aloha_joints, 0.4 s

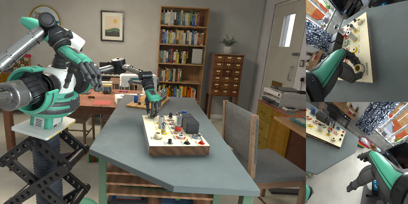R joints 135 91 -69 127 -79 104 -142, 342 -328 288, 1 0 -100, 100 0 1, 96, tips 15 -12 123, 21 106 124, 4 106 125, -13 107 122, -28 104 102. L joints 123 58 -110 111 99 -50 2, 513 134 69, -1 4 -100, -64 76 4, 26, tips 15 -24 124, 23 -65 125, 6 -65 125, -10 -43 56, -22 -41 51. Torso joints 198. Base. Camera 684 -1038 433, -13 96 -24, 99 15 5
[2.147, 1.005, -1.919, 1.946, 1.721, -0.880, 0.034, 0.27, 0.015, -0.024, 0.124, 0.023, -0.065, 0.125, 0.006, -0.065, 0.125, -0.010, -0.043, 0.056, -0.022, -0.041, 0.051, 2.352, 1.589, -1.207, 2.225, -1.378, 1.816, -2.483, 1.00, 0.015, -0.012, 0.123, 0.021, 0.106, 0.124, 0.004, 0.106, 0.125, -0.013, 0.107, 0.122, -0.028, 0.104, 0.102, 0.198, 0.000, 0.000, 0.000]

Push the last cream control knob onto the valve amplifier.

[2.209, 1.064, -1.885, 1.954, 1.774, -0.964, 0.016, 0.35, 0.015, -0.021, 0.124, 0.023, -0.070, 0.124, 0.006, -0.070, 0.125, -0.010, -0.042, 0.059, -0.022, -0.041, 0.054, 2.351, 1.589, -1.208, 2.227, -1.380, 1.814, -2.482, 1.00, 0.015, -0.012, 0.123, 0.021, 0.106, 0.124, 0.004, 0.106, 0.125, -0.013, 0.107, 0.122, -0.028, 0.104, 0.102, 0.198, 0.000, 0.000, 0.000]
